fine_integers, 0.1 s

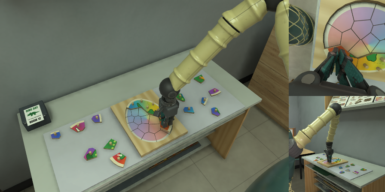R 621 -169 66, 0 0 -100, 95 -31 0, 5. Camera 215 369 944, 50 -48 -72, -71 -70 -2
62147,-16857,6563,25450,18402,18,534

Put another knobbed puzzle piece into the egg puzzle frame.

62162,-16885,5637,25422,18444,11,640
